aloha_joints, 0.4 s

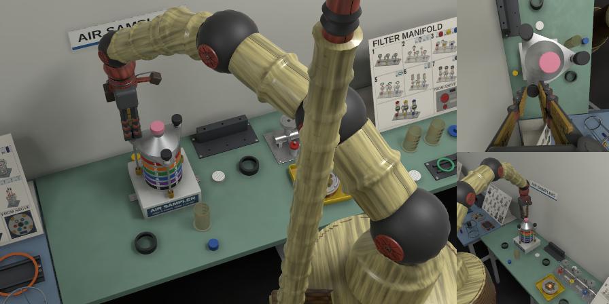R joints -46 55 18 56 0 50 -59, 562 551 257, 1 0 -100, -96 -27 -1, 26. Torso joints 464. Base. Camera -508 321 1500, 62 -1 -78, -2 -100 1
[-0.804, 0.958, 0.320, 0.976, -0.007, 0.878, -1.038, 0.19, 0.464, 0.000, 0.000, 0.000]

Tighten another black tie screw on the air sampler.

[-0.804, 0.955, 0.324, 0.976, -0.002, 0.875, -0.118, 0.12, 0.464, 0.000, 0.000, 0.000]
